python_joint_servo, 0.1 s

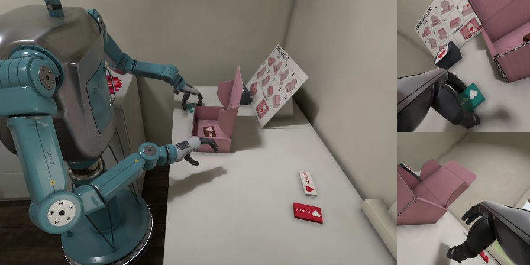R joints 15 38 -47 114 -37 -33 71, 494 -121 836, 60 22 -77, 72 26 64, 71, tips 15 4 124, 21 90 125, 3 90 126. L joints 12 41 -23 109 9 -70 55, 469 331 765, 2 0 -100, -94 -34 -2, 63, tips 15 -5 125, 21 -84 126, 4 -83 125. Torso joints 296. Base. Camera 418 -768 1446, 6 79 -61, 100 -6 2
right.servo_j([0.256, 0.662, -0.813, 1.981, -0.639, -0.568, 1.238])
right.gripper.move(0.071)
right.move_thumb(0.015, 0.004, 0.124)
right.move_index(0.021, 0.090, 0.125)
right.move_middle(0.003, 0.090, 0.126)
left.servo_j([0.207, 0.723, -0.408, 1.904, 0.163, -1.214, 0.956])
left.gripper.move(0.063)
left.move_thumb(0.015, -0.005, 0.125)
left.move_index(0.021, -0.084, 0.126)
left.move_middle(0.004, -0.083, 0.125)
torso.move(0.296)
base.move(0.000, 0.000, 0.000)

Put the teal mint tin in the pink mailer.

right.servo_j([0.258, 0.661, -0.814, 1.979, -0.637, -0.568, 1.237])
right.move_middle(0.004, 0.090, 0.126)
left.servo_j([0.204, 0.721, -0.409, 1.897, 0.158, -1.206, 0.958])
left.gripper.move(0.043)
left.move_thumb(0.015, -0.015, 0.125)
left.move_index(0.021, -0.072, 0.126)
left.move_middle(0.004, -0.071, 0.125)
